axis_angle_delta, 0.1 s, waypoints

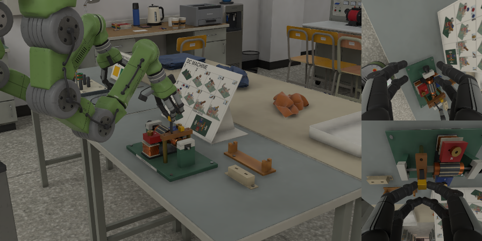R 540 -130 991, 40 -8 -91, 20 98 0, 13, tips 19 -13 146, 18 16 146, -18 6 143, -18 -5 144. L 528 157 1057, 41 -3 -91, 80 -47 38, 60, tips 19 38 147, 18 -38 146, -18 -38 146, -18 38 146. Base. Camera -435 -1195 1488, 64 68 -34, 72 -69 -2

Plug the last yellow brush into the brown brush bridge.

right position: 0.1 0.0 -0.6; rotation: 0.23 -0.29 -0.93 0.3; gripper: 0.0; thumb: 0.0 1.1 -0.5; index: 0.0 -1.7 -0.7; middle: 0.0 -0.8 -0.4; ring: 0.0 0.8 -0.4
left position: 0.0 0.0 0.0; gripper: 6.0; thumb: 0.0 -0.1 0.0; index: 0.0 0.0 0.0; middle: 0.0 0.0 0.0; ring: 0.0 0.0 0.0
base: 0.0 0.0 0.0
